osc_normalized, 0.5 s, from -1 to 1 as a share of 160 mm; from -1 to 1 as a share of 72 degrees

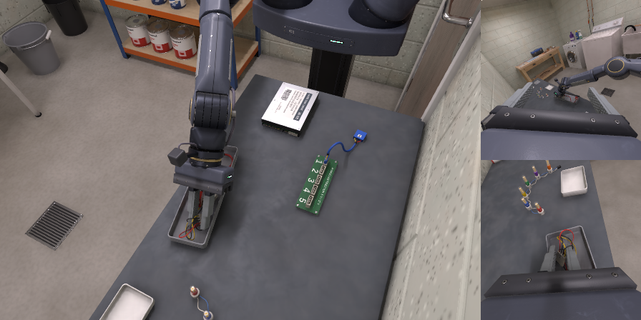R 827 -28 846, 68 14 -72, 6 -99 -14, 19. L 381 139 1229, 78 -60 -17, -61 -66 -43, 110. Camera 1042 213 1469, -50 -30 -81, -44 90 -6

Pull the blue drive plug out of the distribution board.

[-0.192, -0.032, 0.133, -0.027, 0.141, -0.001, 0.65, 0.001, 0.003, -0.001, 0.000, 0.000, 0.000, -1.00]
